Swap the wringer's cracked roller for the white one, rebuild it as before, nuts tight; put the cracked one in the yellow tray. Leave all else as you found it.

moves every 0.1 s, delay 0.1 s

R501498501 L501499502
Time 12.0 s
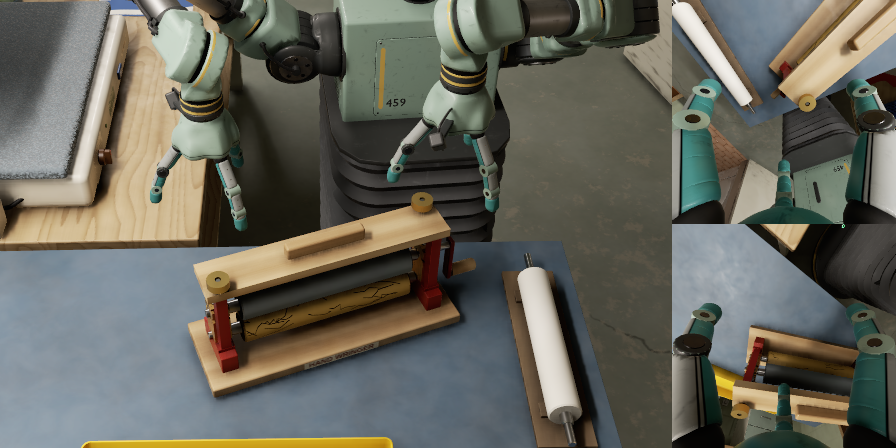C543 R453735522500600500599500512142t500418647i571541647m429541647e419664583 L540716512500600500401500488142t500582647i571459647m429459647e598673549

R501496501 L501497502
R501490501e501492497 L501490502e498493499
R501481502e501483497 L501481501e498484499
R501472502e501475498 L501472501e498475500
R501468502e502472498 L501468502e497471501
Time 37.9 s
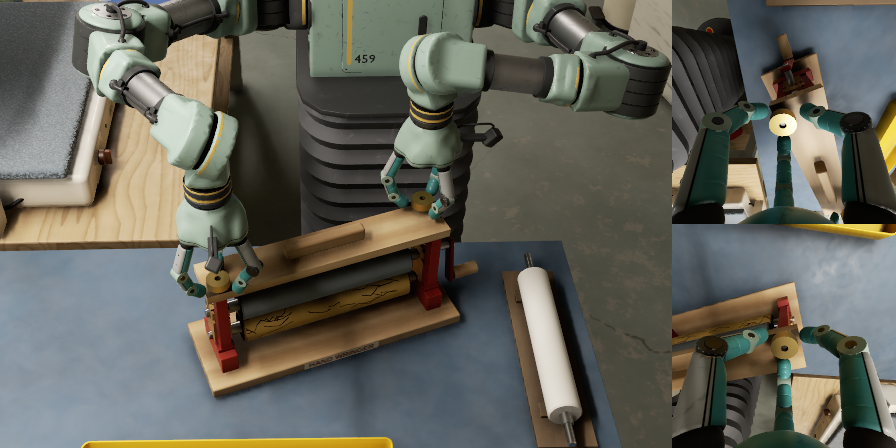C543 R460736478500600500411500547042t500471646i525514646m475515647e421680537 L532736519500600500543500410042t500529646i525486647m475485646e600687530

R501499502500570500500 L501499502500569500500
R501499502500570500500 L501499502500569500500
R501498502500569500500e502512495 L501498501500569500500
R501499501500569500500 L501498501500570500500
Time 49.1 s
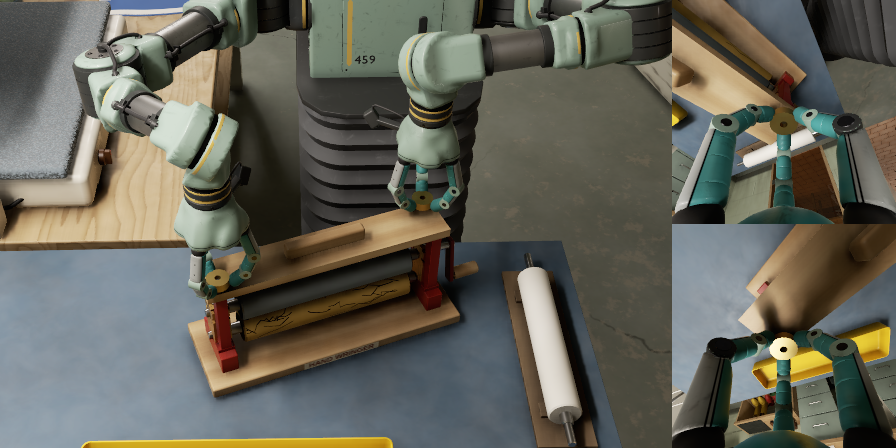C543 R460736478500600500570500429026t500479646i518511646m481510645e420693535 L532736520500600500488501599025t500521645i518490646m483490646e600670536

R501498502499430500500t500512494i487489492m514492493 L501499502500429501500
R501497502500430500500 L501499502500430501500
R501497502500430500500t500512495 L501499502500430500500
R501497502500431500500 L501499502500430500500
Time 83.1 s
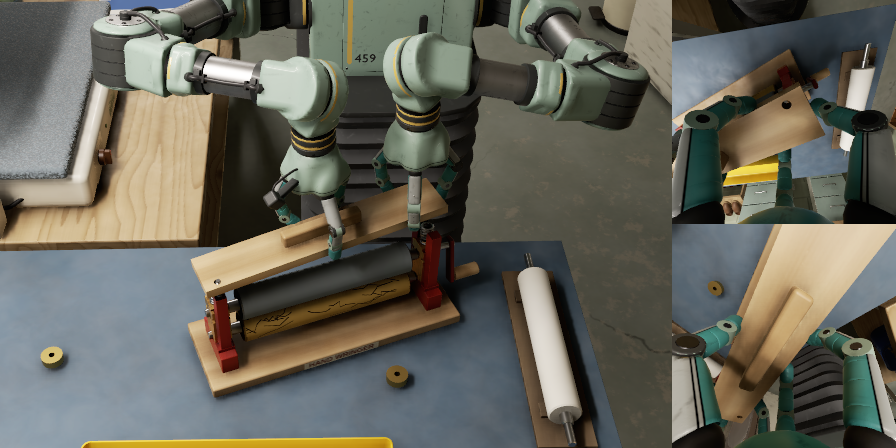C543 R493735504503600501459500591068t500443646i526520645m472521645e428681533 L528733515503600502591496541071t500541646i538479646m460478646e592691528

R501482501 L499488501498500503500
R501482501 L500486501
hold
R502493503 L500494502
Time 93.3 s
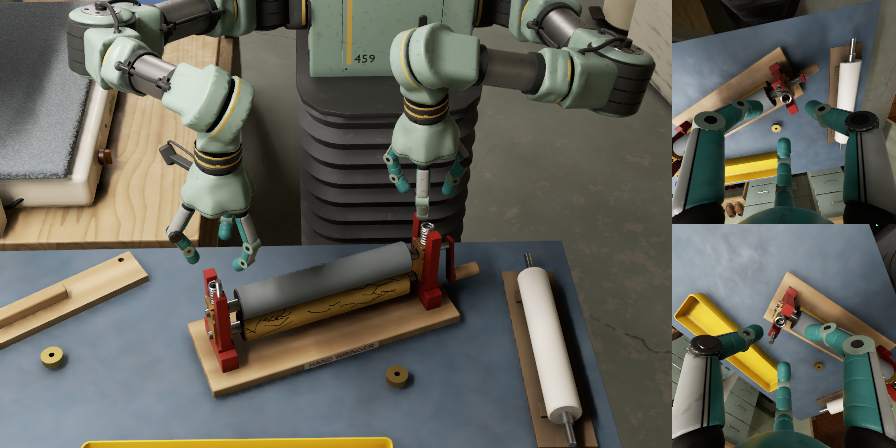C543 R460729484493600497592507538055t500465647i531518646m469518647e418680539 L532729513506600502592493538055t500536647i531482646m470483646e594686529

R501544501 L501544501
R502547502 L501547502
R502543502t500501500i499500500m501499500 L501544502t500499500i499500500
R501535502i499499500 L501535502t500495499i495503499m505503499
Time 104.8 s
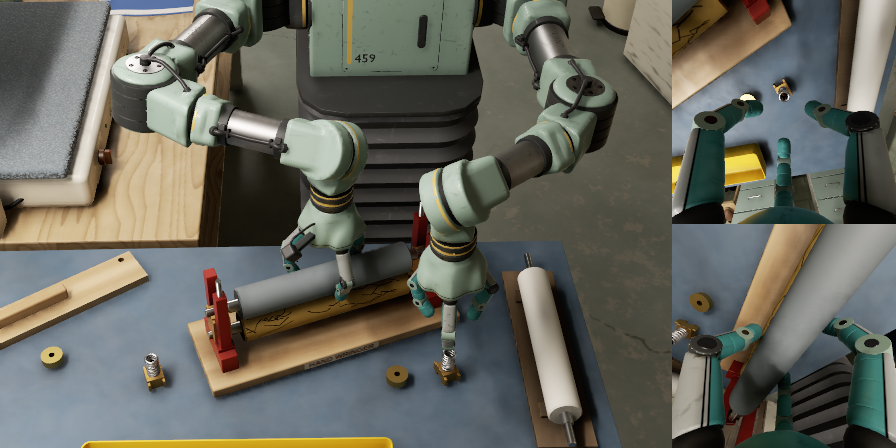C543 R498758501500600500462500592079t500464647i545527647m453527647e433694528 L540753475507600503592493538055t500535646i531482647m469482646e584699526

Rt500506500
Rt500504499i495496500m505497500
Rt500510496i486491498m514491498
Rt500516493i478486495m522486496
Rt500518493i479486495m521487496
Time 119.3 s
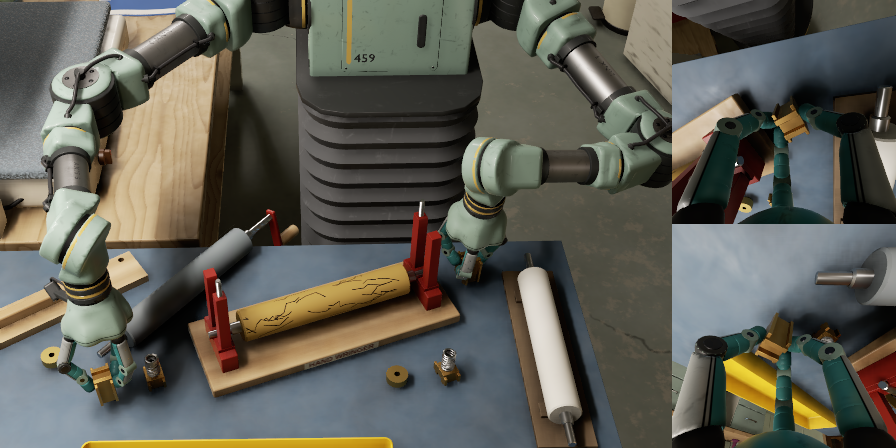C543 R421772463507599485592499539018t500469647i507505645m491505645e407709543 L551775525493598516592500538020t500527647i510490644m491490644e620726540

R501509502 L501500501
hold
hold
R501499501t500511496i498495498m500496499 L501499501t500490497i497505498m503505498
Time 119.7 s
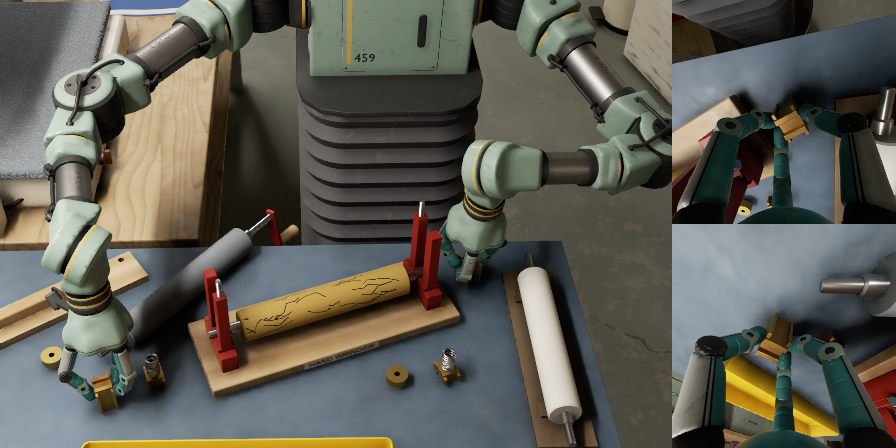C543 R420776463507598484592500539018t500469647i507506645m491505645e408711543 L551776525493598516592500538020t500527647i510490644m491490644e620727541

Rt500504499i500497500m500498500 Lt500496499i499502499m501502499
Rt500499500i501500500m499500500 Lt500501500i501500500m499500500
Rt500498500i502500500m498501500 Lt500502500i502499500m498499500
Rt500497500i504501500m497501500 Lt500503500i503499500m497499500
Rt500496500i505502500m495502500 Lt500504499i504498500m496498500
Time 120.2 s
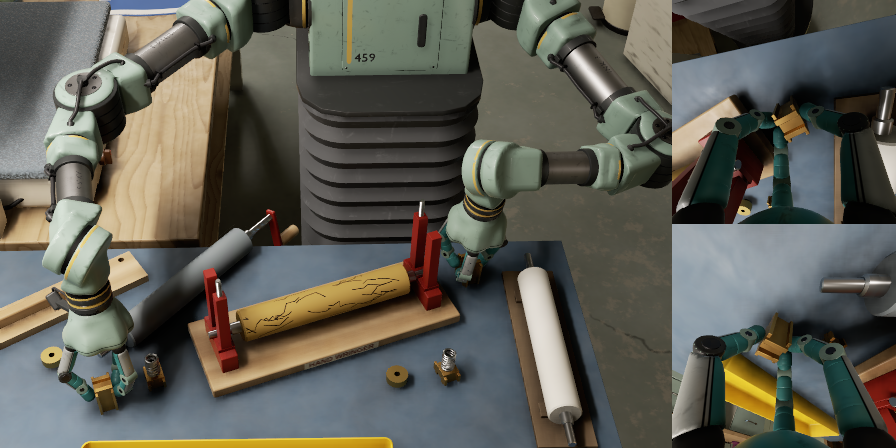C543 R420776463507598484592500539021t500467647i507507645m490507645e408712543 L551776525493598516592500538024t500529647i511489644m490489644e620727541

Rt500489500i520510501m481510501 Lt500509500i516493502m483493502
Rt500493500i522511501 Lt500507499i516494502m484494502
Rt500498499i517508501m486508501 Lt500502500m486495502
Rt500504500 Li507499501m493498501
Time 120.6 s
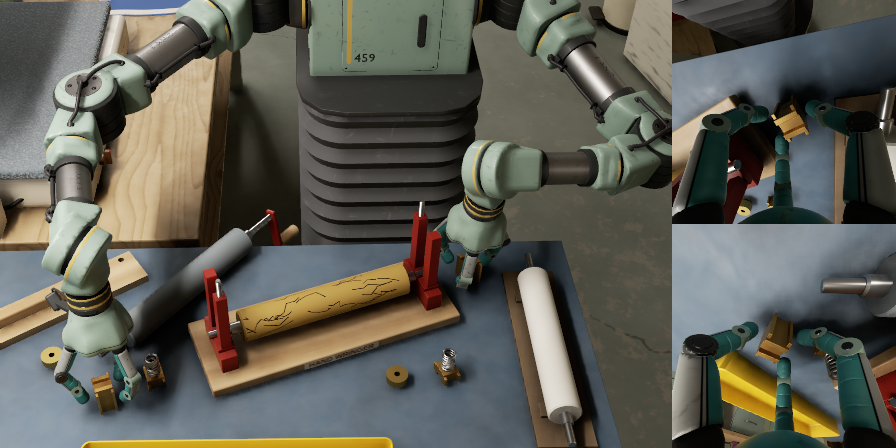C543 R420776463507598484592500539051t500458647i525515646m474515646e408712543 L551776525493598516592500538048t500537647i525483646m475484646e620727541

R501497502t500506500
R501488502t500505500 L501491501t500499500
R502477502t500498500i505503501m494503501 L501481501t500502500i503498500m497499500
R508462505500496500500t500488500i512507501m487507501 L507468499m497499500
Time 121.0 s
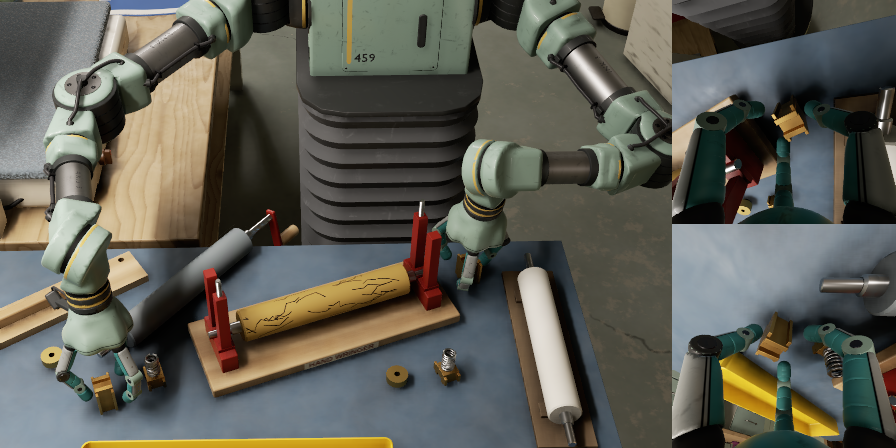C543 R420775463507598484592500539053t500464647i529517646m471517646e408711543 L551775525493598516592500538052t500535647i529483646m471483646e620727541

R516452509501491501500t500479500i519511500m481511500 L514460496
R526445514501485501500t500480500i518510500m482511500 L524459491500499500500
R533443517502481501500 L530463487
R537442519502479501500 L530471487
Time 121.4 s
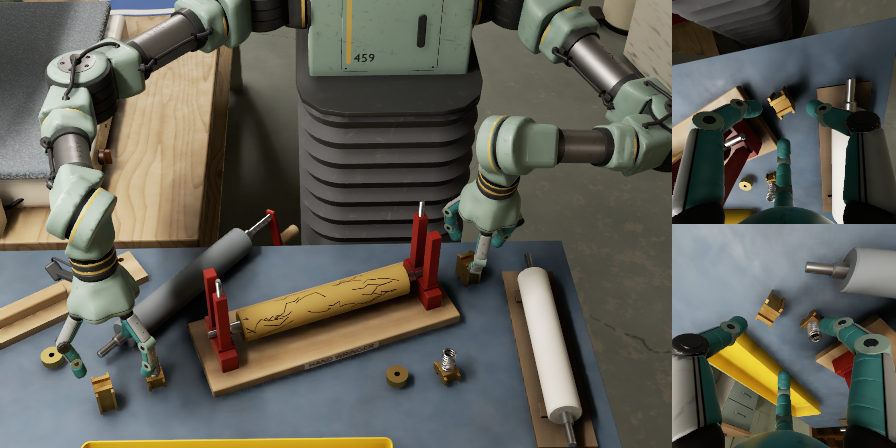C543 R426759466508599485587500549095t500444647i547528647m452528647e406704544 L556762523493599516592500539057t500537647i531481646m468482646e623719540

R539443519503478501500m498501500 L524478490500499500500
R539444519503478502500 L514486495
R541447520503477502500
R545455523502473502500
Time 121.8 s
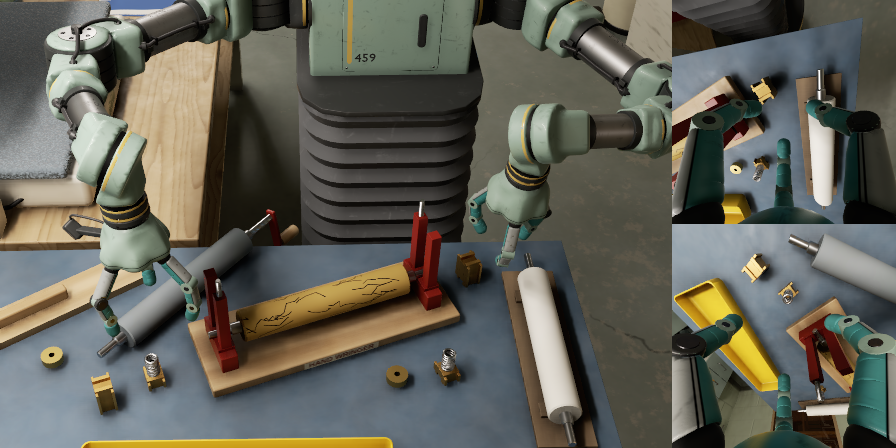C543 R439740472509599490572500570102t500441647i551529647m449530647e408692544 L564755519493598516592500540058t500537647i531481646m468482646e628712543

R552466526502468502500
R557480529502465503500
R561491530502464504500
R560505530502465504500
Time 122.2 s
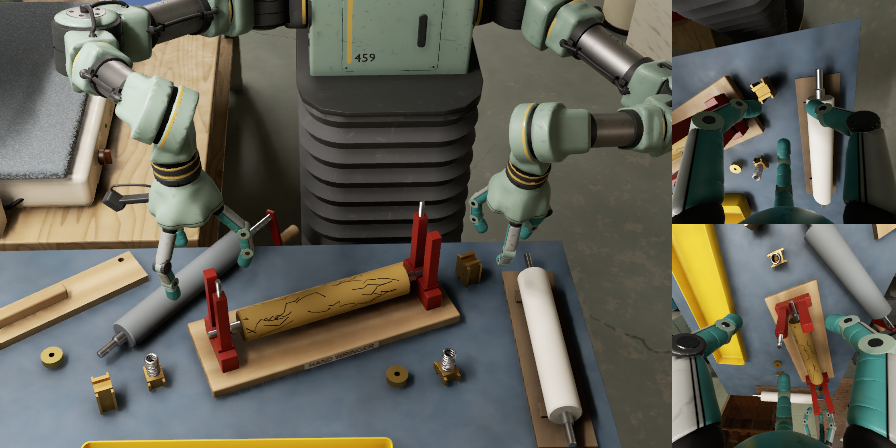C543 R456729481508600496541501591102t500440647i551529647m449530647e412683542 L564755519493598516592500540058t500537647i531481646m468482646e629711543

R559518529501465504500
R556527528501467503500
R555531528500467503500 L500499501
R555531528500468503500
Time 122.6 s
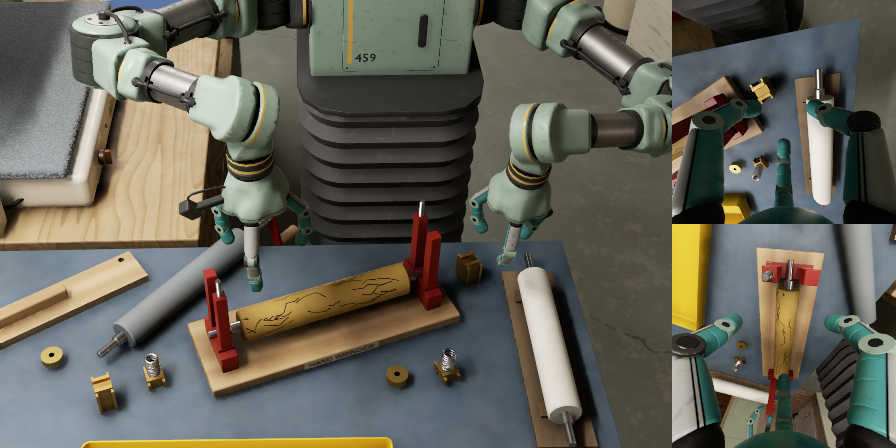C543 R476735490504600500501500600102t500440647i551529647m449530647e419683537 L564755519493598516592500540058t500537647i531481646m468481646e629711543

R553533528500468503500
R543541522500475502500
R530550516500482502500
R515555509
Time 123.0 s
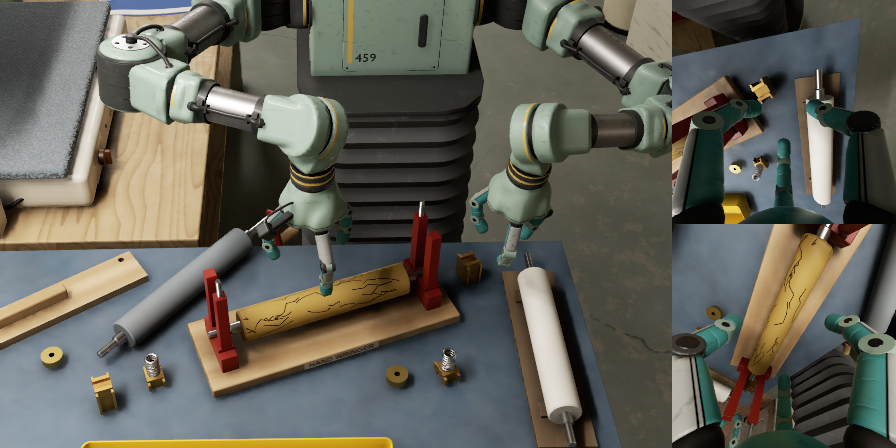C543 R493748499500600500467500594102t500440647i551529647m449530647e429688531 L564755519493598516592500540058t500537647i531481646m468481646e628711543

R505553505500496500500t500503500i498499500m502499500
R500544502t500506500i496497500m505497500
R499533501t500504500i499499500m501499500
R499519501t500504500i497498500m504498500
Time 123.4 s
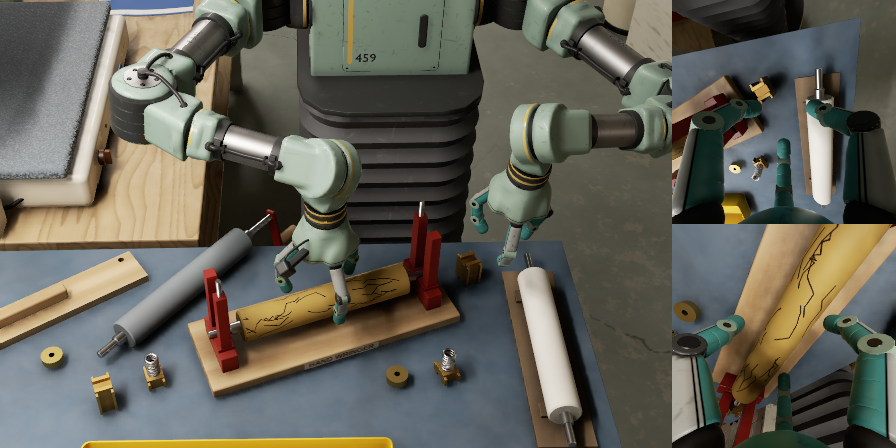C543 R496766500500600501462499592096t500444647i549528647m451528647e431699528 L564755519493598516592500540058t500537647i531481646m468481646e629711543

Ri496498500m504498500
hold
Rt500502500i496498500m504498500
R500499501t500502500i496498500m504497500
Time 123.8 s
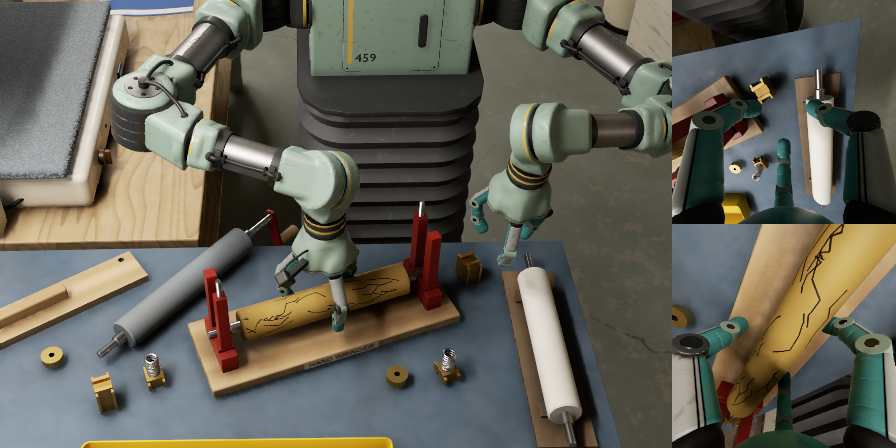C543 R495770500500600500462500592088t500447647i545526647m456526647e431702528 L564755519493598516592500540058t500537647i531481646m468482646e629711543

Rt500503500m504497500
R500499501t500504500i500500499m504497500
Rt500504500i501500500m504497500
Rt500505500m504497500
Rt500505500m504497500
Rt500505500m500499500
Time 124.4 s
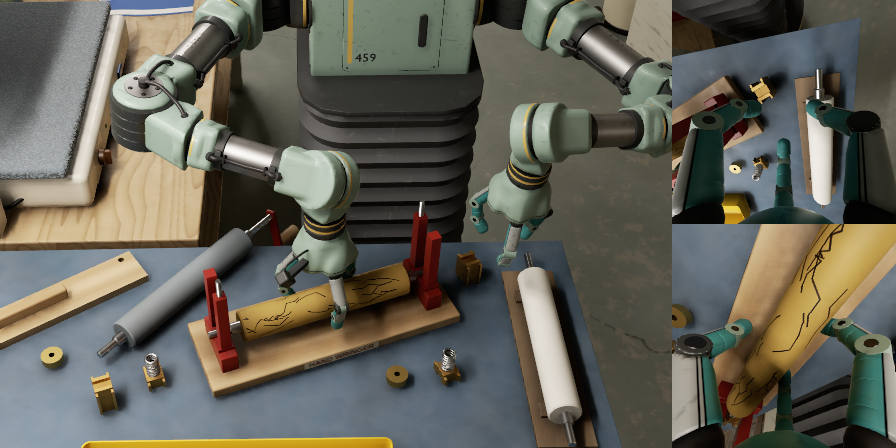C543 R496770500500600500462500592082t500452647i544526647m459525647e431702528 L564755519493598516592500540058t500537647i531481646m468482646e629711543

Rt500505500
Rt500505500
Rt500505500
Rt500505500
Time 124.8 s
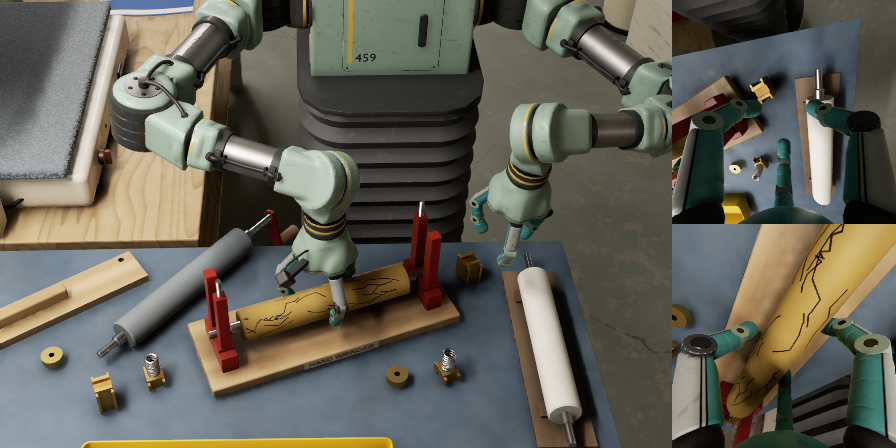C543 R496770500500600500462500592078t500458647i544526647m459525647e431702528 L564755519493598516592500540058t500537647i531481646m468482646e629711543

Rt500506500
Rt500506500
Rt500506500 L500499501
Rt500503499i497498499m503497499
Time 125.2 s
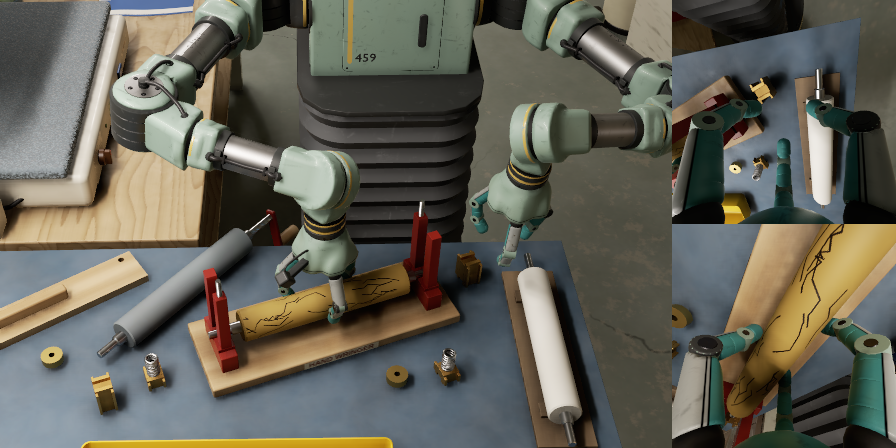C543 R495770500500600500462500592074t500465647i544526647m458525647e431702528 L564755519493598516592500540058t500537647i531481646m468482646e629711543

Rt500509497i488493498m512492498
Rt500515495i480488496m520487495
Rt500517494i479487496m521485495
Rt500521493i483486496m518484495
Rt500523492i490486497m511484496
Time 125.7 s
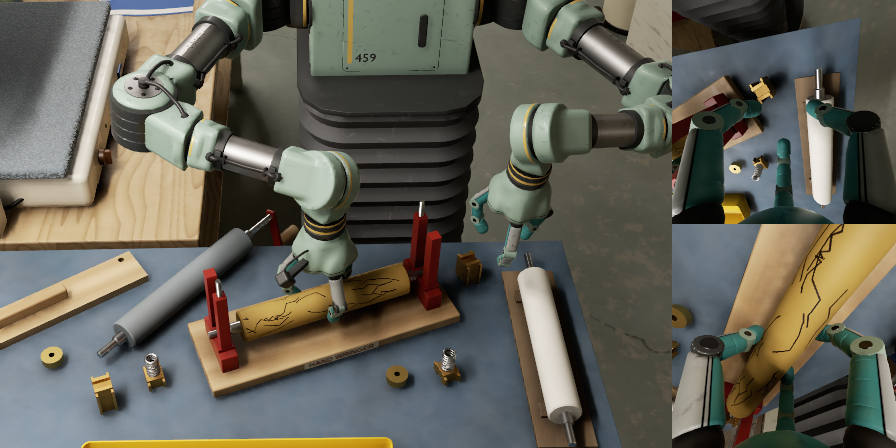C543 R495770500500600500462500592059t500466647i532524645m469524645e431702528 L564755519493598516592500540058t500537647i531481646m468482646e629711543

Rt500521493i494485497m508483496
Ri495484497m507482496
hold
Ri496483497m506481496
hold
Ri497483498m504481497
L499499500
Ri499483498m503480497
hold
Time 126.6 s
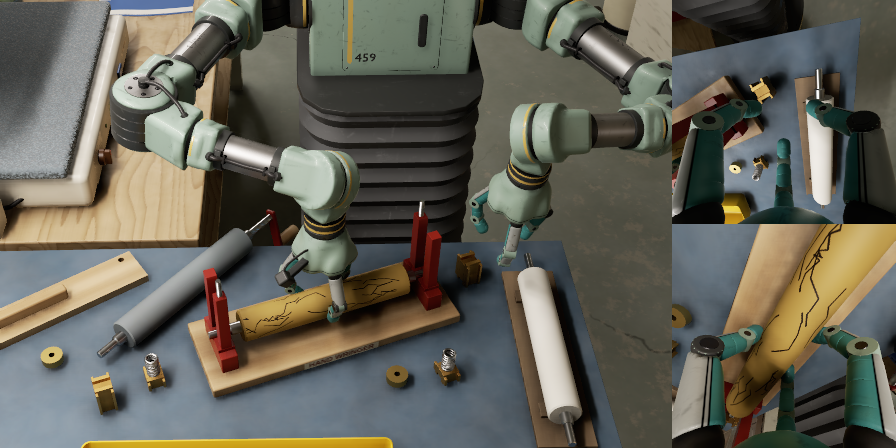C543 R495770501500600500462500592057t500466647i530523646m471523645e431702528 L564755519493598516592500540058t500537647i531481646m468482646e628711543

hold
R500490500i500482497m502480496
R500479500
R500464500
R501450501i487490496m513489495
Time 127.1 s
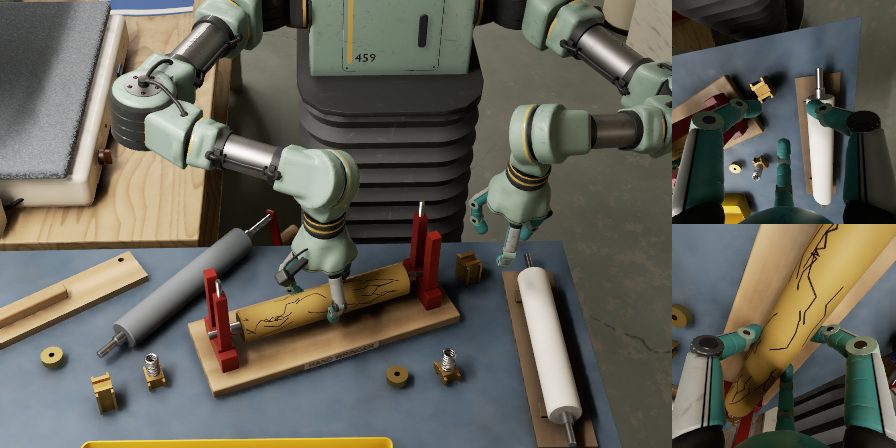C543 R495768500500600501462499592057t500464648i531521646m471520645e431701528 L564756519493598516592500540058t500537647i531481646m468482646e628711543

R501437502
R501430502
R500428502i492488496m509487496
R500430500i495487496m508485495
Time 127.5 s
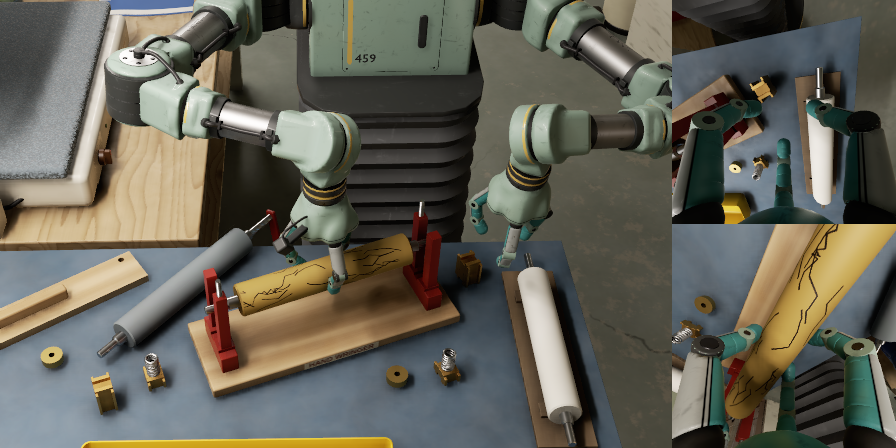C543 R495750500500600500462500592053t500465648i526522645m475522645e431689529 L564755519493598516592500540058t500537647i531481646m468482646e628711543

R501438490
R503448479499500500500i496487497m507484496
R503464474
R503476476
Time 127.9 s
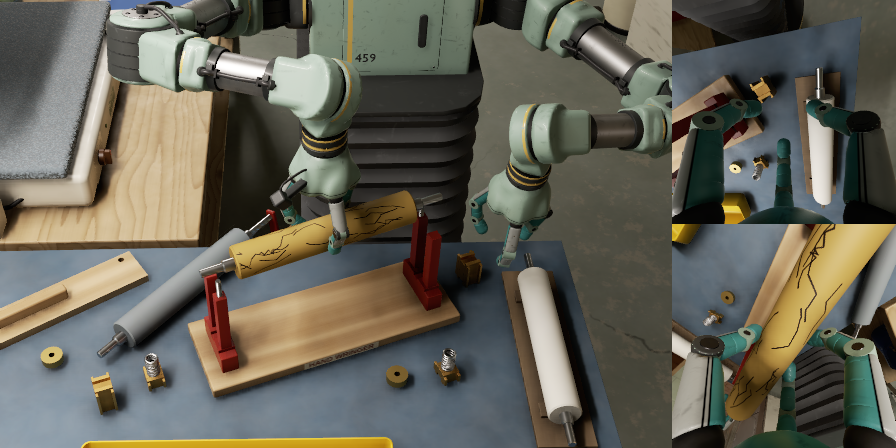C543 R496729497500600500462500592052t500464648i526521645m475522645e434676532 L564755519493599516592500540058t500537647i531481646m468482646e628711543

R502487485i496486497m506483496
hold
hold
hold
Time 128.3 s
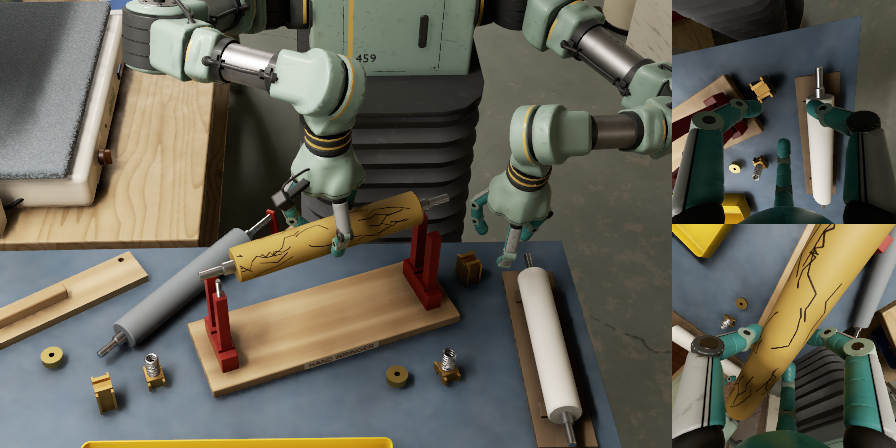C543 R497724490500600500462500592052t500464648i526521645m475522645e439672531 L564756519493598516592500540058t500537647i531481646m468482646e628711543

Ri497486497m505483496
hold
R499497501
R498497501
Ri498486497m504483496
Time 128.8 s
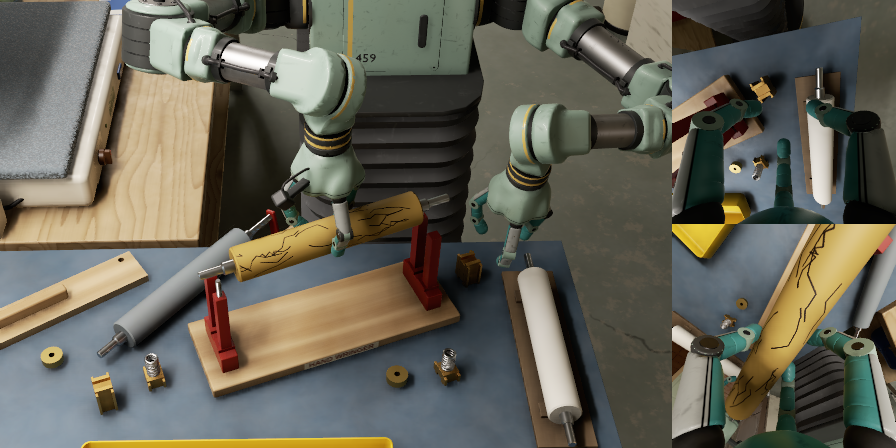C543 R497724490500600500462500592052t500464648i526521645m475521645e439672531 L564755519493598516592500540058t500537647i531481646m468482646e628711543

hold
hold
Ri499486498m503482497
hold
B500500504
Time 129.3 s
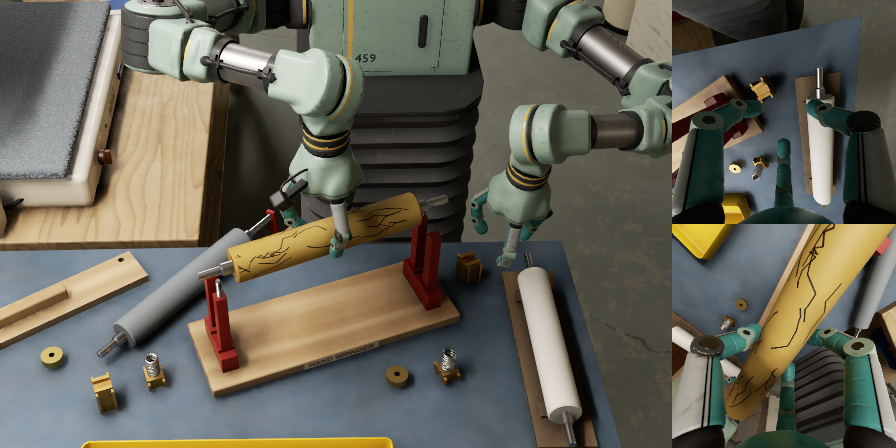C543 R496724490500600500462500592052t500464648i526521645m475521645e439672531 L564755519493598516592500540058t500537647i531481646m468481646e628711543

B500500515
B500500532
Rt500524492i500486498m503482496 B500500548
B500501561
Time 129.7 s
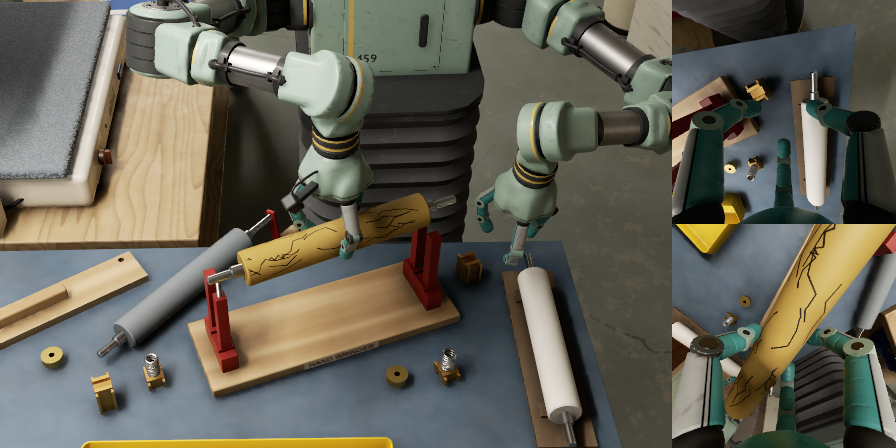C543 R501724489500600500458500591052t500464648i526521645m474521645e443673528 L568755521493599516590500543058t500537647i531481646m468481646e632711547

B499501570
R502496503499500500500i501486498m502482496 B499501574
B499500572
B500500566
